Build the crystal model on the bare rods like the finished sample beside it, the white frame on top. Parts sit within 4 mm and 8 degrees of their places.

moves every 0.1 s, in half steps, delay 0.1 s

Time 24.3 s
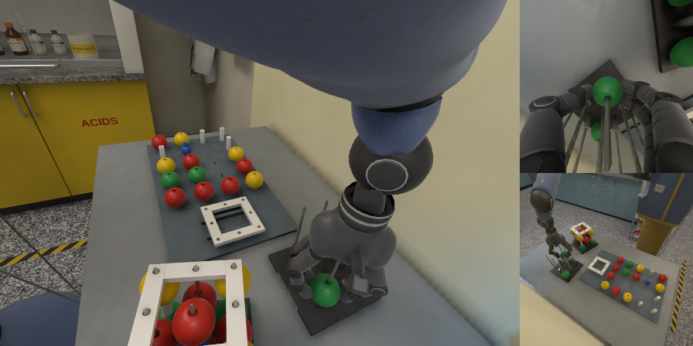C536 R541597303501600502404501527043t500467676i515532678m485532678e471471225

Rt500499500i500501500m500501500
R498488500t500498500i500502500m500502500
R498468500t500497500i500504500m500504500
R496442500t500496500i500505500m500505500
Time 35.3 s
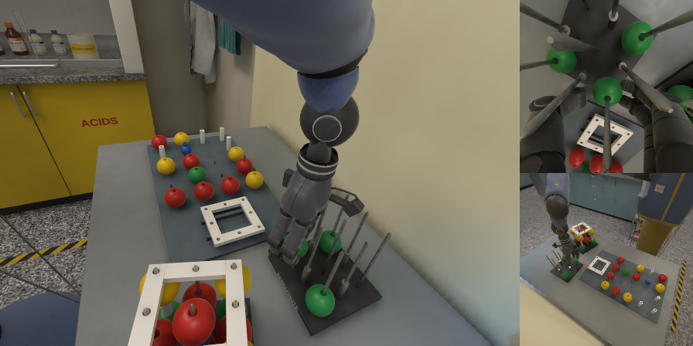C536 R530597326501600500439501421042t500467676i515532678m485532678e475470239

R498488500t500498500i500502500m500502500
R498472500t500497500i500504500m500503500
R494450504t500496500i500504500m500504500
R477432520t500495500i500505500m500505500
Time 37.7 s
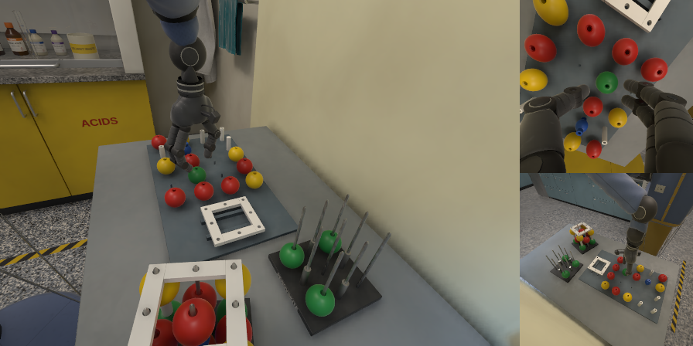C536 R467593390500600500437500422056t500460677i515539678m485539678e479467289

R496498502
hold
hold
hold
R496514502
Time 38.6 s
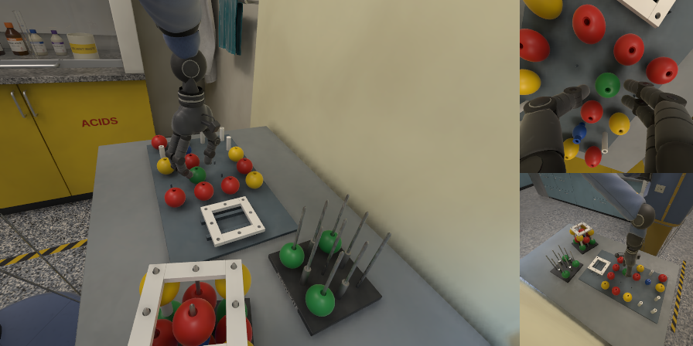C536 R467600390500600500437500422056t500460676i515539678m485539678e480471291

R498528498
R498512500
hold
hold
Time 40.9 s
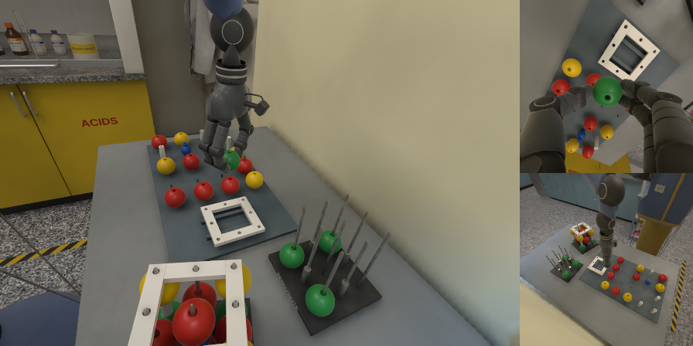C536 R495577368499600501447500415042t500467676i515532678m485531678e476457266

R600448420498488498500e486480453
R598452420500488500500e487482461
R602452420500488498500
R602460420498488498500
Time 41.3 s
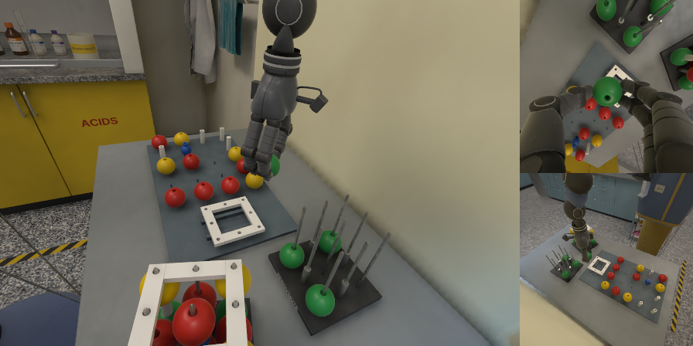C536 R517567351499600501454500411042t500467676i515532678m485531678e472452254

R604466418498488498500
R604476418498488498500
R604484418500486498500e502502504
R602494420500488498500
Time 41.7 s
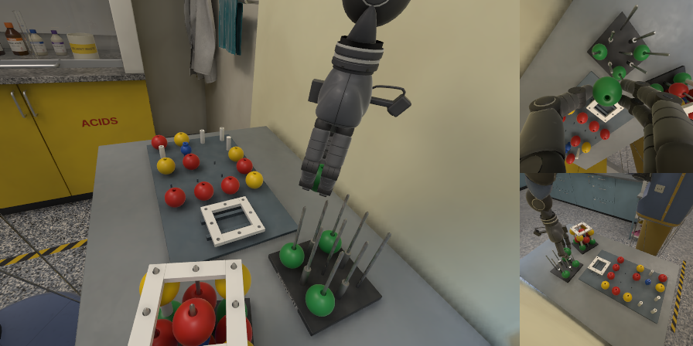C536 R539560333499600501463500407042t500467676i515532678m485531678e471450250

R596498424498488496500
R576502440498490496500
R551500460
R525500480498498498500
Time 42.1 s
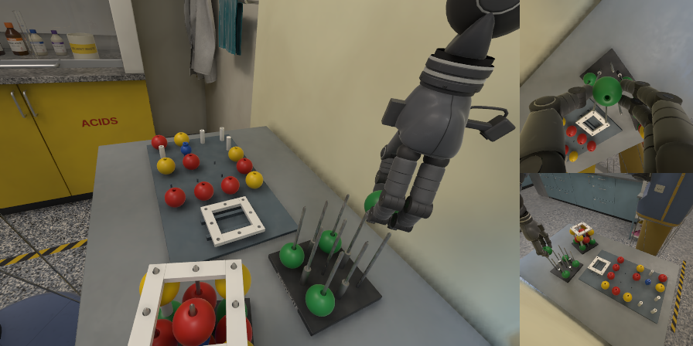C536 R559560317499600501471500404042t500467676i515532678m485531678e472452251

R509498493498498498500
hold
R498496500
hold
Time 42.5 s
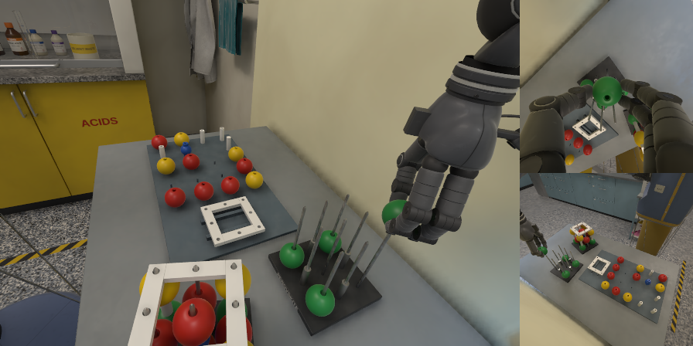C536 R564561314499600500473500404042t500467676i515532678m485531678e473453253

hold
hold
R496508502
R494518502
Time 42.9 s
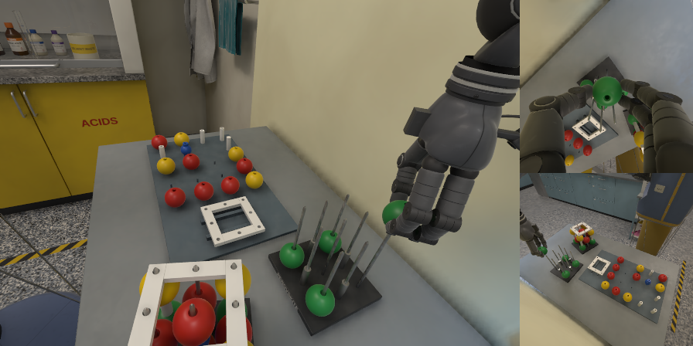C536 R564561314500600500472500404042t500467676i515532678m485531678e473453253

R494524500
R496528500
R496546500
R496566500
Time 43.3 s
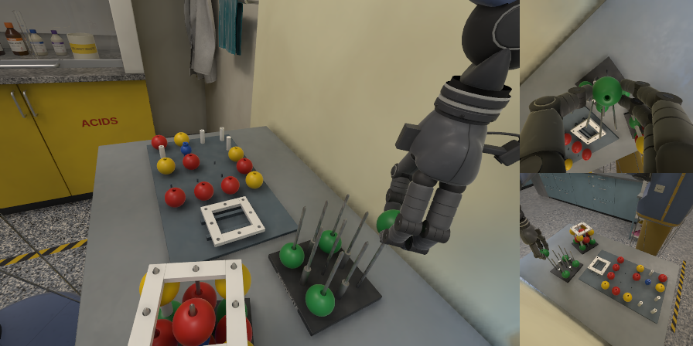C536 R563567314500600500473500404042t500467676i515532678m485531678e474455252

R498578500
R498582500
R496580500
R496576500e518566497
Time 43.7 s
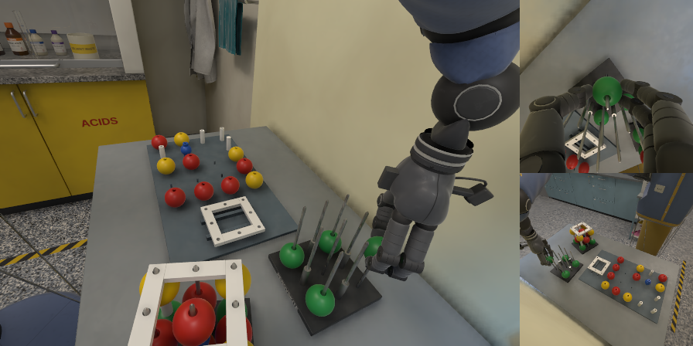C536 R563585314499600500472500404042t500467676i515532678m485531678e477464252

R496558500e516562497
R498540500e510544499
R498518502e506524506
Re505514508
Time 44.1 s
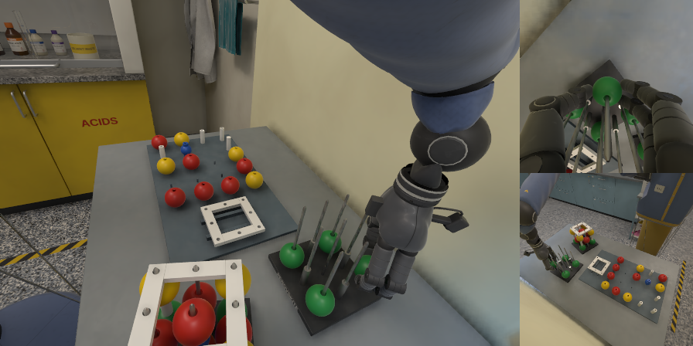C536 R563597314500600500472500404042t500467676i515532678m485531678e479474250

hold
R496494500
Rt500507498i500494499m500495499
Rt500502500i500498500m500498500
R498494502t500499500i500501500m500501500
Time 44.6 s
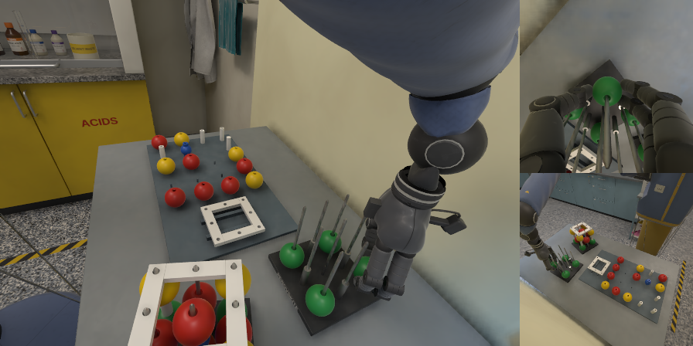C536 R563597314500600500472500404042t500467676i515532678m485531678e479475250

R498492502t500498500i500502500m500502500
R496488502t500497500i500503500m500503500
R496468500t500495500i500505500m500506500
R496442500t500495500m500506500
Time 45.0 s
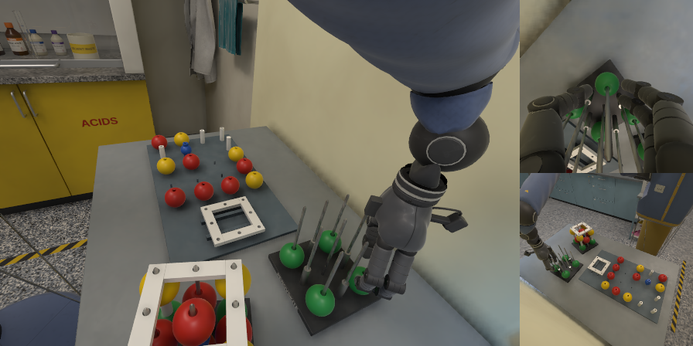C536 R563596314500600500472500404048t500464677i515535678m485533678e479474250

R496410500
R496388500
R494378502i500501500
R487386509e483446513
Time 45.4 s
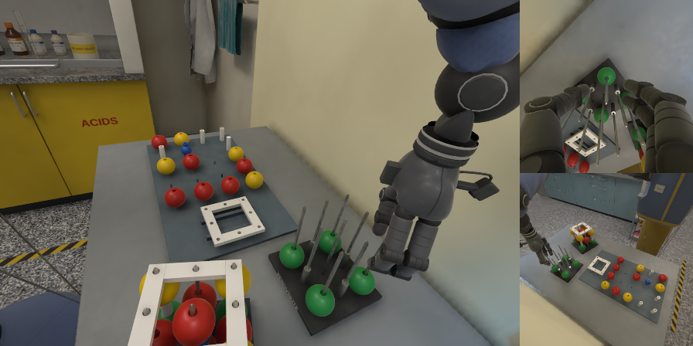C536 R563577313500600500472500404056t500460677i515538678m485538678e477466249

R450420526496500498500e482452501
R409460545494502496500e485468485
R384502557492502495500e491486483
R376526560492500495500
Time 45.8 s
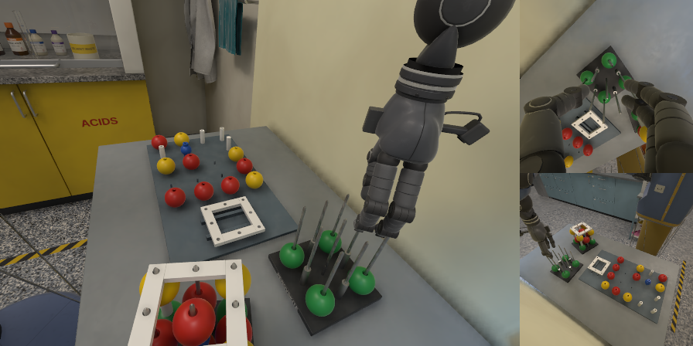C536 R551563320503600498472499404056t500460677i515539678m485539678e472455246

R376538562492500495500
R376538562492500495500
R376538562492500497500e504492532
R376538562494500496500e498472552
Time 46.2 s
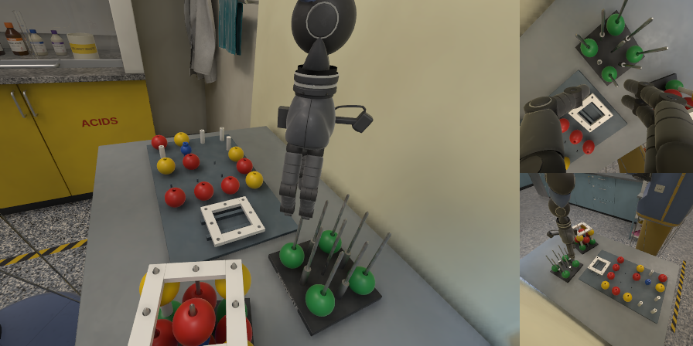C536 R525571332508599491472494404056t500460677i515539678m485539678e472454246

R376538562494500494500e501478562
R376538560492500495500e509498565
R378536560492502495500e514508573
R378538560494502496500e513512583
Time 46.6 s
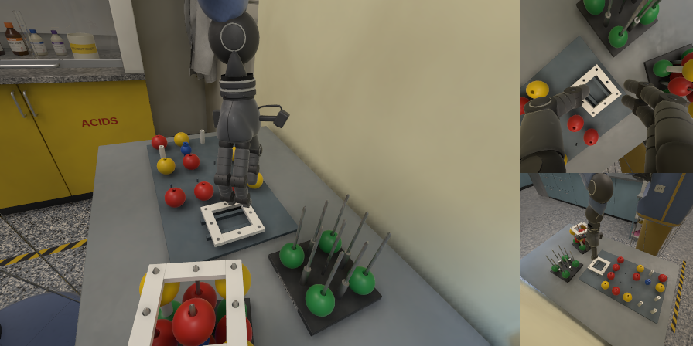C536 R503578343512598486471490405056t500460677i515539678m485539678e472449258

R376540562494500496500e509512594
R376538562492500495500e508516606
R380536560492500495500e503516612
R388534555494500496500e497514611
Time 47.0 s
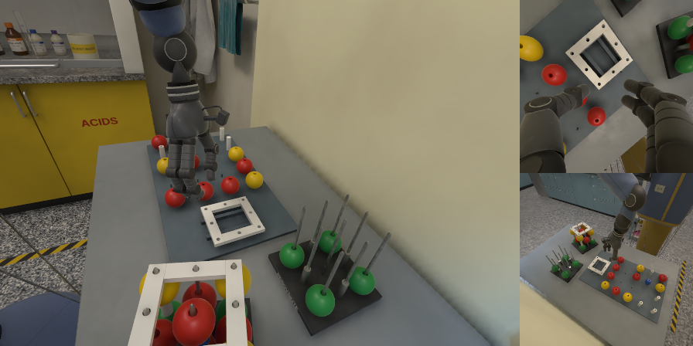C536 R475588357517596480470486406056t500460677i515539678m485539678e474450279

R411526543496500496500e486496599
R438516529496500498500e478480580
R465508515e484484545
R485502509
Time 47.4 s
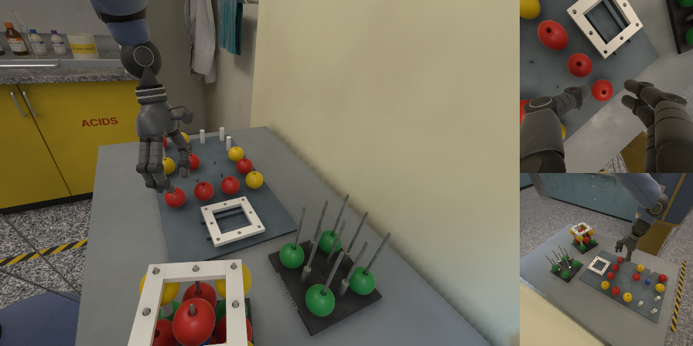C536 R458593365520595476469483406056t500460677i515539678m485539678e470449301

hold
R498498502500500500500
hold
hold
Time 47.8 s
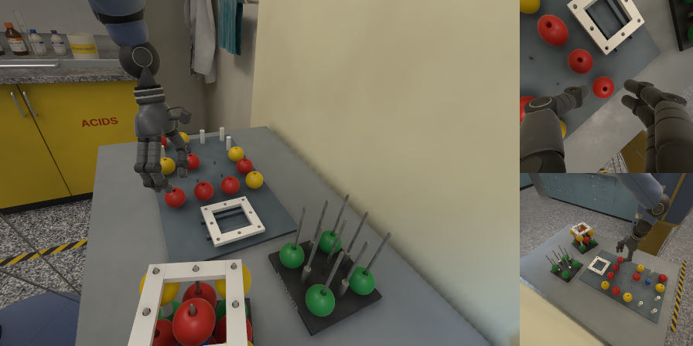C536 R458593366519595476469483406056t500460677i515539678m485539678e470448303

hold
R496498500
hold
hold
